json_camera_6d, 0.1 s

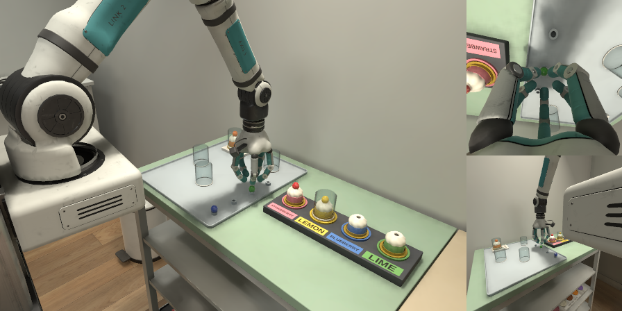R 54 60 1025, 0 89 45, -5 -45 89, 30, tips 0 -23 146, 22 -7 146, 14 19 146, -13 19 147, -22 -7 147. Base. Camera 581, 0 -89 -45
{"arm": {"position": [0.054, 0.060, 1.025], "rotation": [-0.999, 0.020, -0.050, -0.054, -0.451, 0.891], "gripper": 0.030, "thumb": [0.000, -0.023, 0.146], "index": [0.022, -0.007, 0.146], "middle": [0.014, 0.019, 0.146], "ring": [-0.013, 0.019, 0.147], "little": [-0.022, -0.007, 0.147]}, "base": [0.000, 0.000, 0.000]}

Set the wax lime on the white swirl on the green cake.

{"arm": {"position": [0.055, 0.068, 1.029], "rotation": [-0.999, 0.020, -0.051, -0.054, -0.451, 0.891], "gripper": 0.030, "thumb": [0.000, -0.023, 0.146], "index": [0.022, -0.007, 0.147], "middle": [0.014, 0.019, 0.147], "ring": [-0.014, 0.018, 0.147], "little": [-0.022, -0.007, 0.147]}, "base": [0.000, 0.000, 0.000]}
